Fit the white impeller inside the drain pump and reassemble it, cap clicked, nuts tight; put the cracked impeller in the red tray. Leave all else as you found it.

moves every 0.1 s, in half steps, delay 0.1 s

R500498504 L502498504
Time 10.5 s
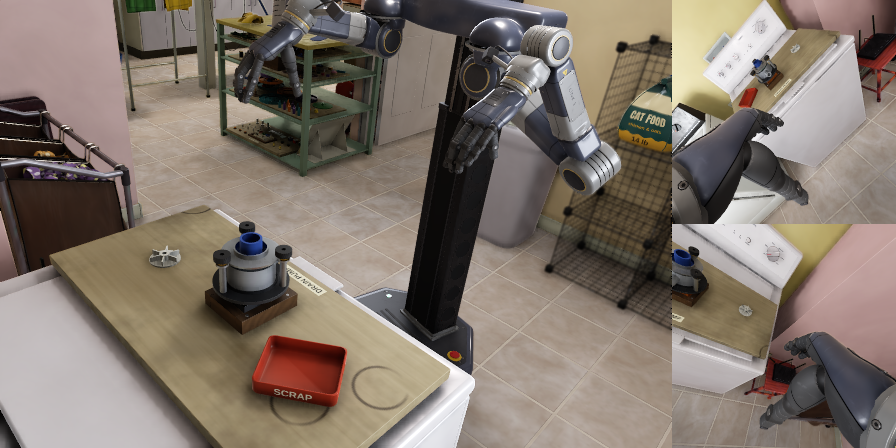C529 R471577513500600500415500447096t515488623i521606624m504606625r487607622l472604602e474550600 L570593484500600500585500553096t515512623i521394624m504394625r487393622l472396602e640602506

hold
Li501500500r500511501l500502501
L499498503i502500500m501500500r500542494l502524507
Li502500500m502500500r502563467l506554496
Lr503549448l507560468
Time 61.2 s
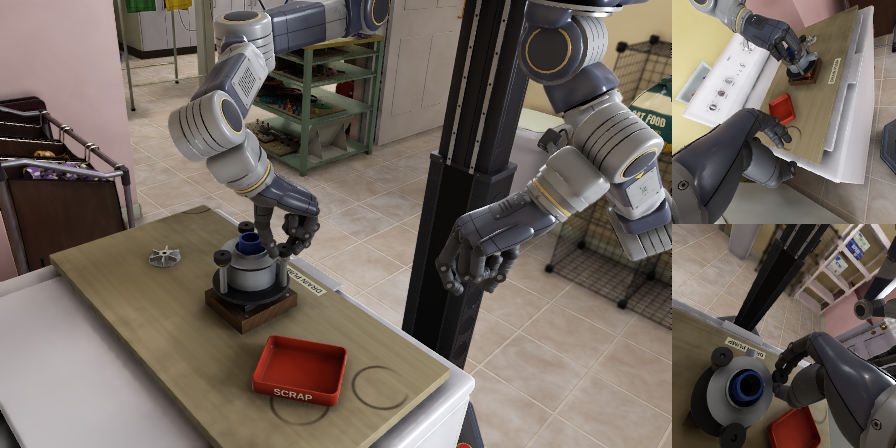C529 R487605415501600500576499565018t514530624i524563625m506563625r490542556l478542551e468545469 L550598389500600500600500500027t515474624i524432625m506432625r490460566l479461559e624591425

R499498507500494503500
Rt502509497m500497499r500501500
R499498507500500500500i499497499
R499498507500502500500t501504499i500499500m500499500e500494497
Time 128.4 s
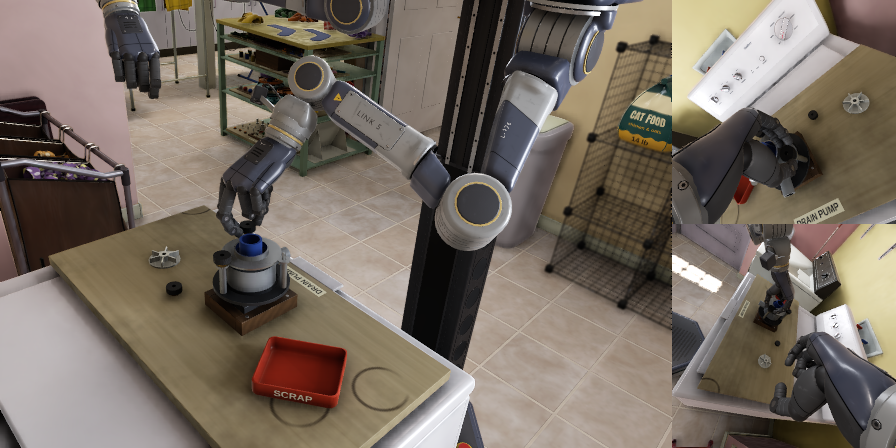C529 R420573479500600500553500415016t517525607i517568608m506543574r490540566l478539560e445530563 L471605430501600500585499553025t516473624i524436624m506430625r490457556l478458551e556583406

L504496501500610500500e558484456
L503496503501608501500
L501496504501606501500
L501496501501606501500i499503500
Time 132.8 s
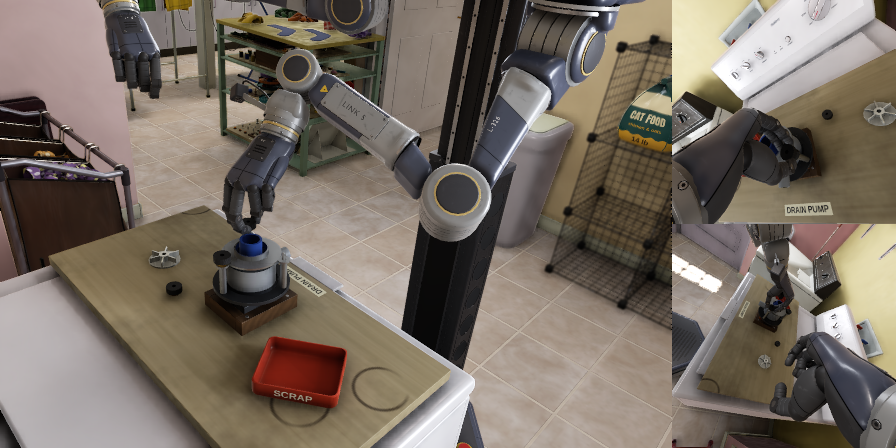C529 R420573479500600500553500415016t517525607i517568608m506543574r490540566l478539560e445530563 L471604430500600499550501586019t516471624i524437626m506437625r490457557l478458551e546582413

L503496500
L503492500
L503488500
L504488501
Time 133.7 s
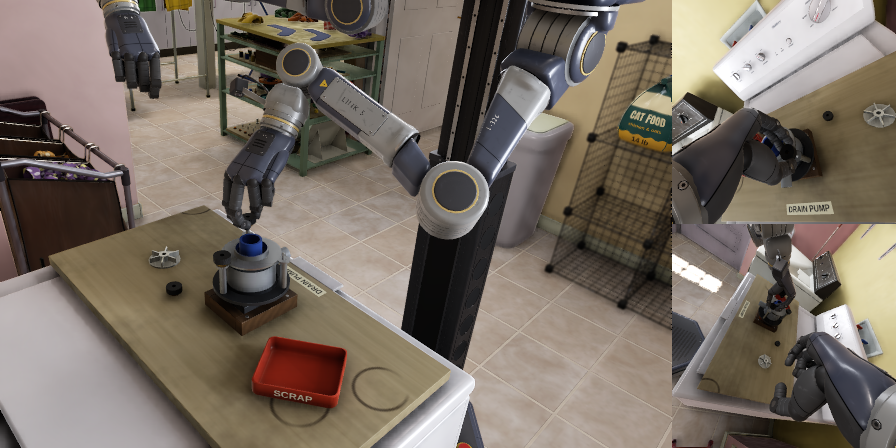C529 R420573479500600500553500415016t517525607i517568608m506543574r490540566l478539560e445530563 L471602430500600499550500586019t516471624i524437626m506437625r490457557l478458552e545581413

L501482493500508500500
L500466483500516500500
L496462459500524500500
L491470435500530500500
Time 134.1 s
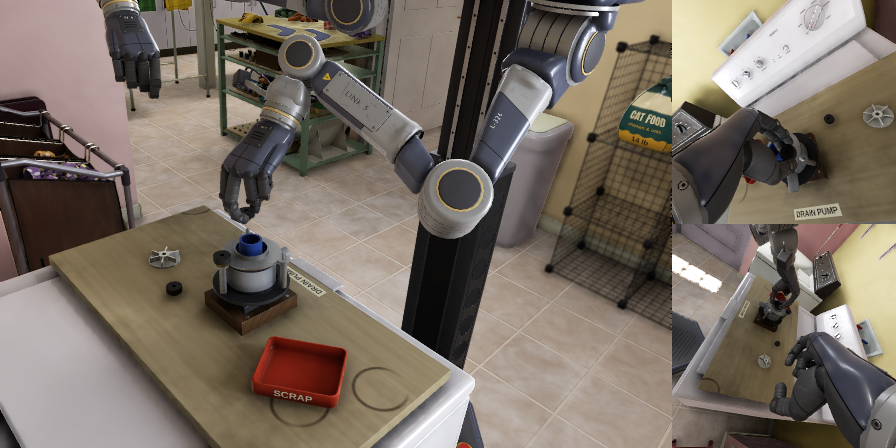C529 R420573479500600500553500415016t517525607i517568608m506543574r490540566l478539560e445530563 L470596425500600499560500580019t516471624i524437626m506437625r490457557l478458552e546579409

L488486421501534501500
L487504417501536501500t500493498l501501501e547494462
L487520419500536500500t500492498i499506498e548498469
L488532424500534500500t500491498i499507498m500503499l501500500e544502479
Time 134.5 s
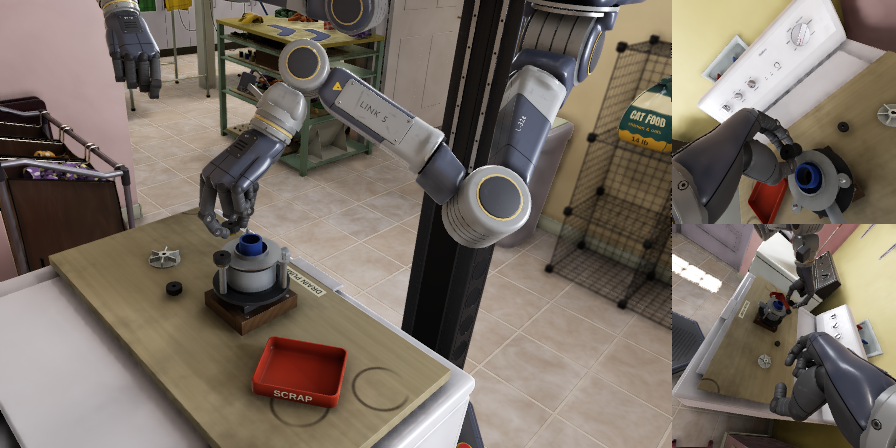C529 R420573479500600500553500415016t517525607i517568608m506543574r490540566l478539560e445530563 L467597407501600500579500561018t515470624i524437626m506437625r490457557l478459552e556577401

L490544431500534503500l500499499e541508487
L493554436500536503500r500500499
L493564445500536500500t501490497
L494570452500534500500
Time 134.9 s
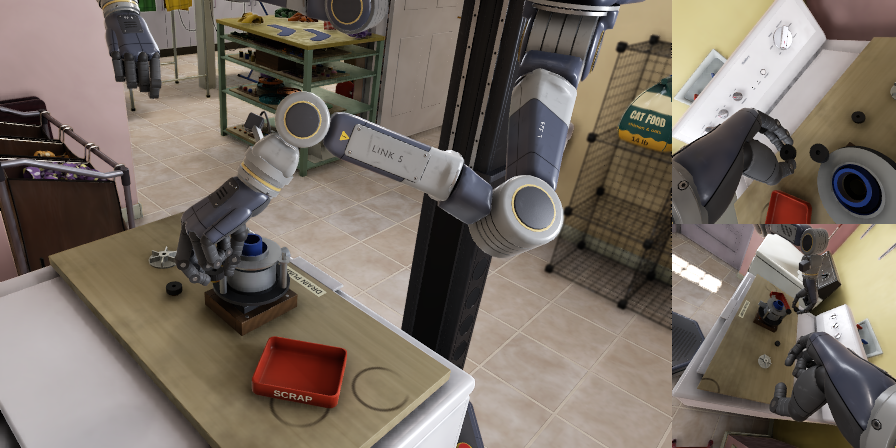C529 R420573479500600500553500415016t517525607i517568608m506543574r490540566l478539560e445530563 L464608393501600500593499538018t514470624i524437626m506437625r490457556l478458551e564579399

L497576463499534501500
L498580476499534501500
L500574486500530503500
L501560493500526503500
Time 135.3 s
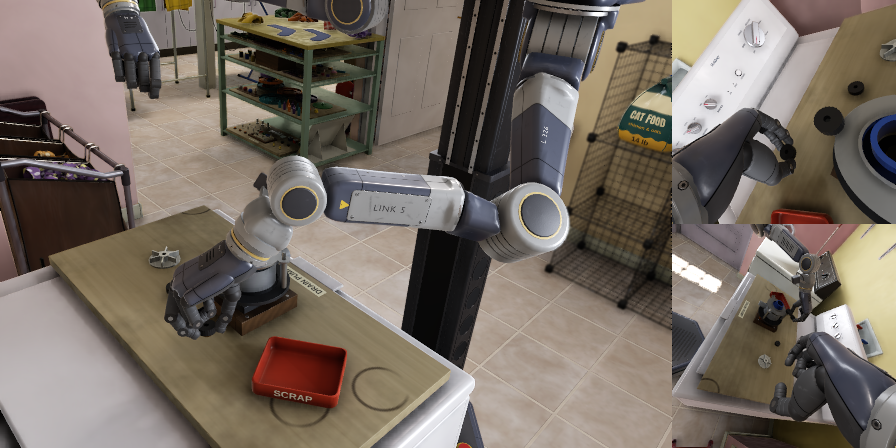C529 R420573479500600500553500415016t517525607i517568608m506543574r490540566l478539560e445530563 L463625387500600500599500514018t514470624i524437626m506437625r490457556l478458551e566582400

L504542499500516500500
L504526501e497498500
L503514500t502494498i499506498m501502499
L503502500
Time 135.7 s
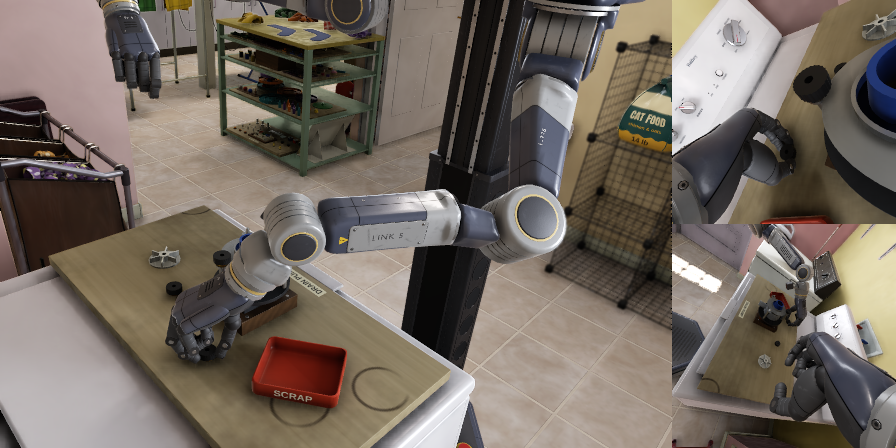C529 R420573479500600500553500415016t517525607i517568608m506543574r490540566l478539560e445530563 L463632386500600500600500507018t515470624i524438626m506437625r490457556l478458551e565582401

Lr500500501
Li499505499m500501500
L503500500t501494499i499504499
Lt500498500i500502500r500500499
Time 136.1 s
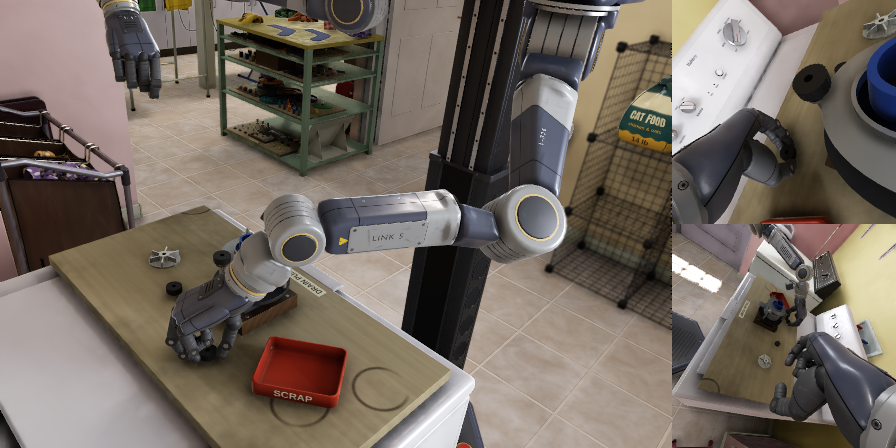C529 R420573479500600500553500415016t517525607i517568608m506543574r490540566l478539560e445530563 L463632386500600500600500507019t515471624i524438626m507437625r490457557l478458551e565583401

Lt500501500i500499500m500499500r500500499
Lt500502500i500498500m500498500
Lt500503500i500497500m500496500
Lt500504500i500496500m500496500
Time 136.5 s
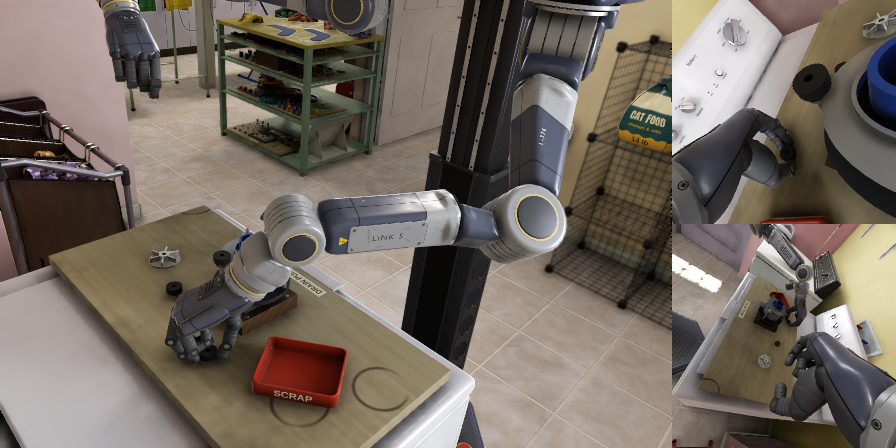C529 R420573479500600500553500415016t517525607i517568608m506543574r490540566l478539560e445530563 L463632386500600500600500507023t515473624i524436626m507435625r490457556l478458551e565583401

Lt500505500i500492500m500493500r500501504l500500502
Li499492499l500502505
Li499495499r500503504l501503504
Li500499500r500503504l501502504
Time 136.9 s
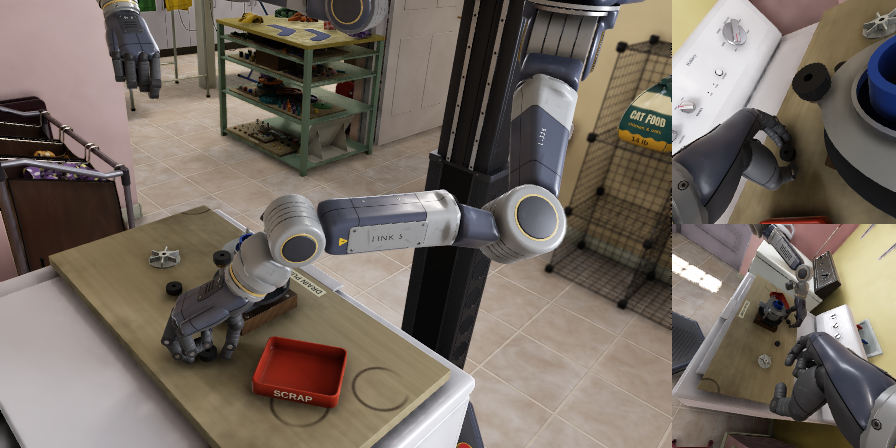C529 R420573479500600500553500415016t517525607i517568608m506543574r490540566l478539560e445530563 L463632386500600500600500507035t515478624i524427625m507429625r490459560l478460555e565583401

Lr500502503l500500503
Ll500500503
L503496500r500500502
L503482500500502500500
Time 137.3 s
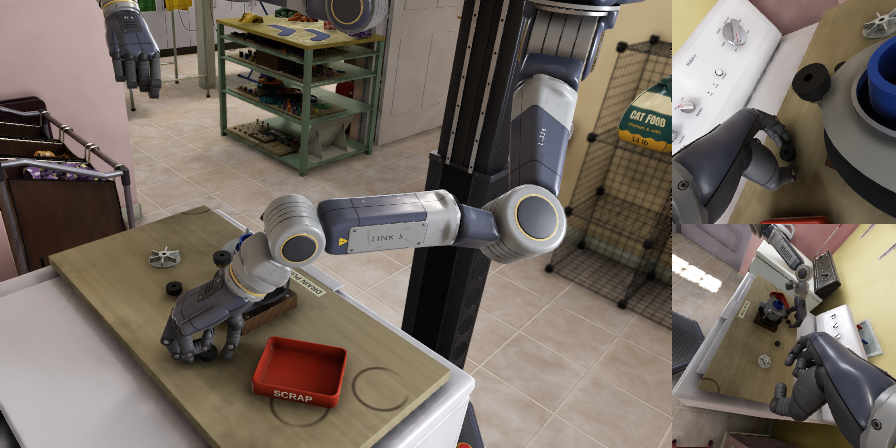C529 R420573479500600500553500415016t517525607i517568608m506543574r490540566l478539560e445530563 L463632386500600500600500507036t515478624i524428625m507428625r490461564l478461559e565583401

L503464500500506500500r500499501
L503452503499516501500r500499501
L504446507500528500500
L506442511500536500500
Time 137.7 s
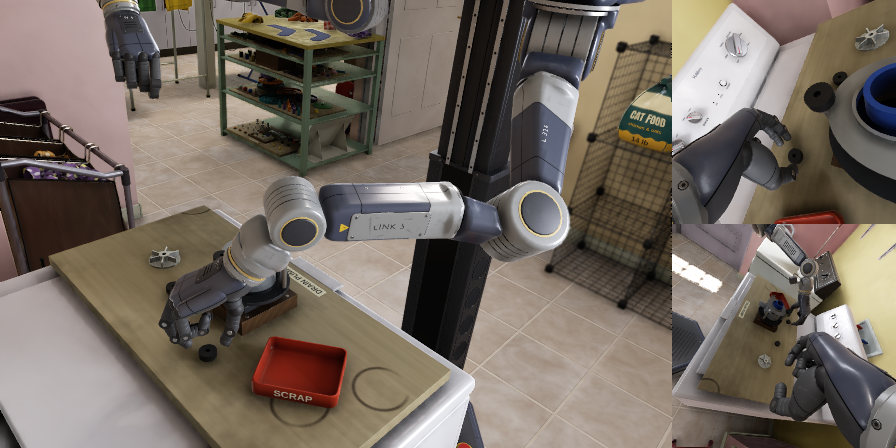C529 R420573479500600500553500415016t517525607i517568608m506543574r490540566l478539560e445530563 L463623387500600499600500495036t515478624i524428625m507428625r491460565l478461559e565579398

L504444516501538501500
L504446521501536501500
L504448524500536500500
L506450528500536500500
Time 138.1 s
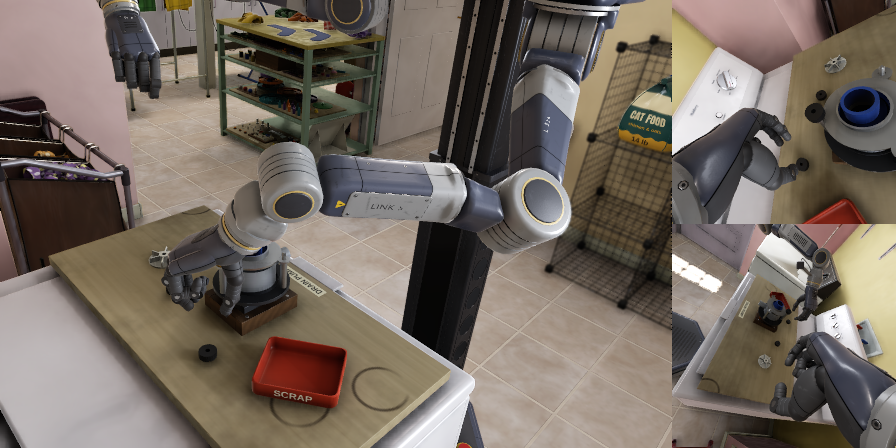C529 R420573479500600500553500415016t517525607i517568608m506543574r490540566l478539560e445530563 L463611391499600499594500466036t515478624i524428625m507428625r491460565l478461559e562574395

L507452532501536499500
L506454537500536500500e477470492
L506458540500536500500e476470493
L507468544500536500500
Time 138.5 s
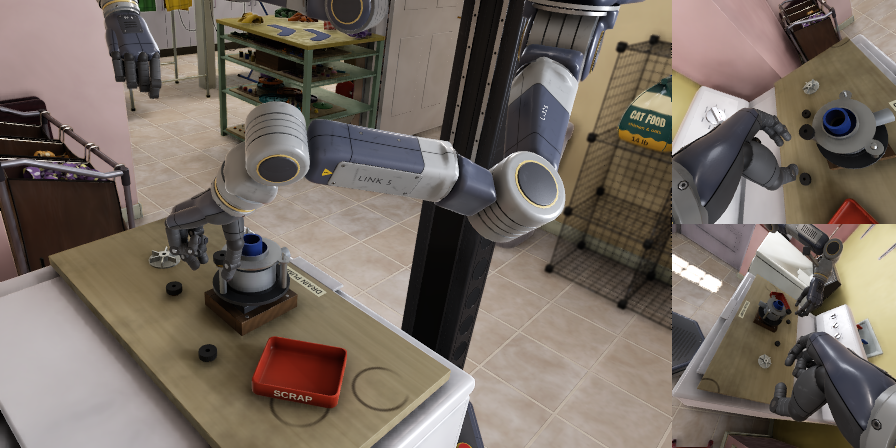C529 R420573479500600500553500415016t517525607i517568608m506543574r490540566l478539560e445530563 L464601399499600499581500442036t515478624i524428625m507428625r491460565l478461559e557568394

L509476548501536499500
L507496538501532499500
L506516525500526500500
L506518514500514500500
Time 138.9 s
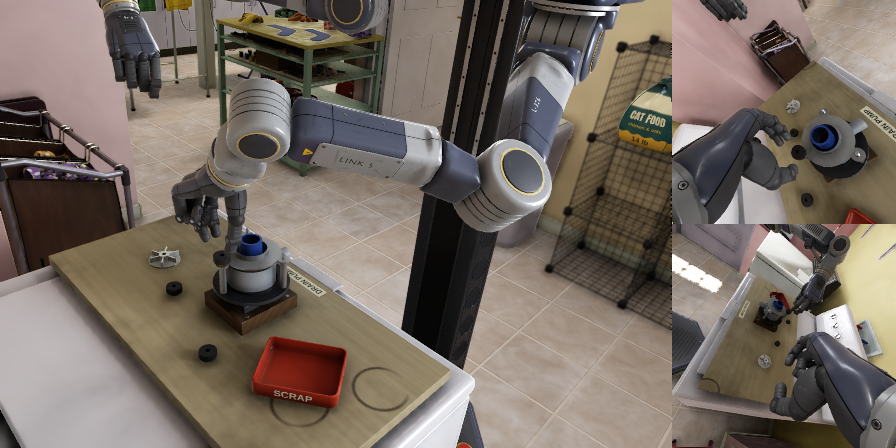C529 R420573479500600500553500415016t517525607i517568608m506543574r490540566l478539560e445530563 L465600407500600499565500424036t515478624i524428625m507428625r491460565l478461559e553566395

L504506504
hold
L504498499501500501500
hold
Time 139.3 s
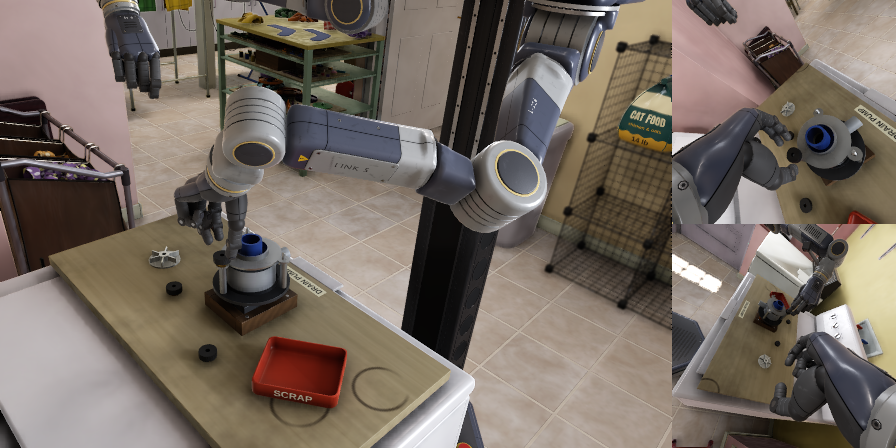C529 R420573479500600500553500415016t517525607i517568608m506543574r490540566l478539560e445530563 L465601408500600500563500422036t515478624i524428625m507428625r491460565l478461559e553567395

L503500500500500500500
Lt500497500i500504500m500503500
L503508500t500498500i500502500m499501500
L503518500t501493499i499504499m499503499r500499498l500500499
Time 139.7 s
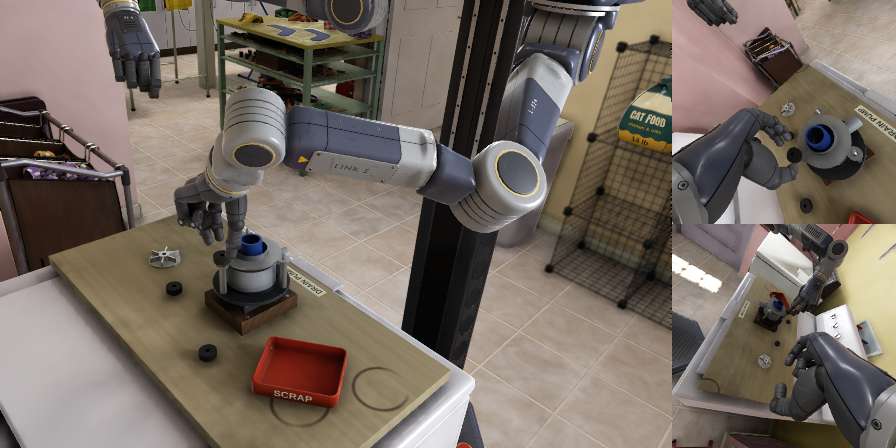C529 R420573479500600500553500415016t517525607i517568608m506543574r490540566l478539560e445530563 L465602408500600500563500422032t515477624i524430626m506430625r491460565l478461559e553567396

L503520500t500501500i500501500m499500500r500500501l500500501
L503518500t500498500i500503500m500502500r499500500l501500500
L504512501t500501501i500500501m501501501r500500501l501500501
Lt500498500i500501500m501501500
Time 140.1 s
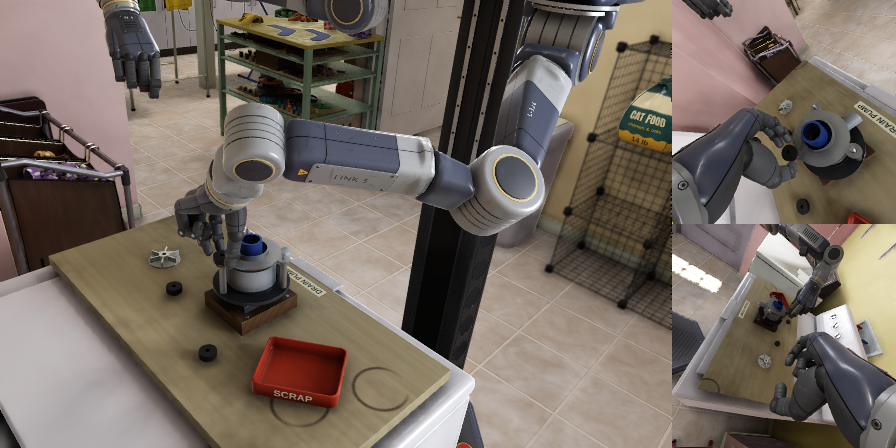C529 R420573479500600500553500415016t517525607i517568608m506543574r490540566l478539560e445530563 L465606408500600500563500422028t515475624i524433626m506432625r490460565l479461559e553569397

L503498500t500500501i500499500r500500501
hold
Lt500501500
hold
hold
L504498499
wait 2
L504498501
hold
Lt500492500i500506500m500507500
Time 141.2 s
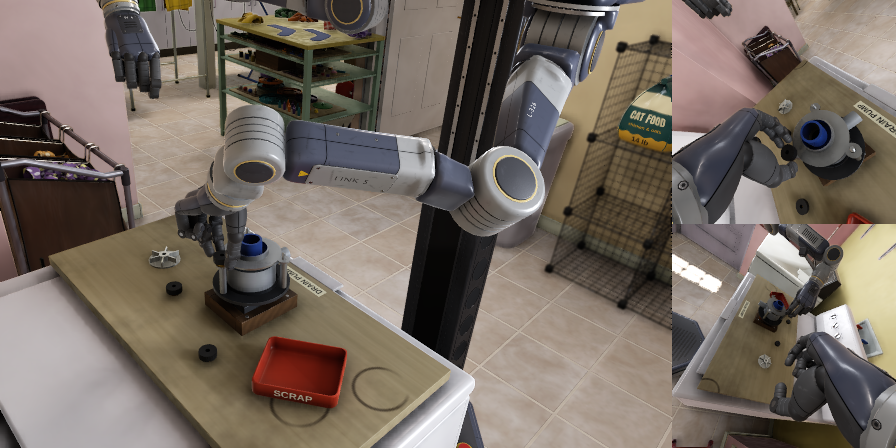C529 R420573479500600500553500415016t517525607i517568608m506543574r490540566l478539560e445530563 L465605408500600500563500422028t515475624i524432626m507432625r490460566l479461560e553569396

L503498500500498500500t500490500m500510500
L503498500500496500500t500495500i500506500m500505500
L503498500500496500500t500495499i499503499
L504500499500496500500t502480493i498510497m499509496r500500498l500500498
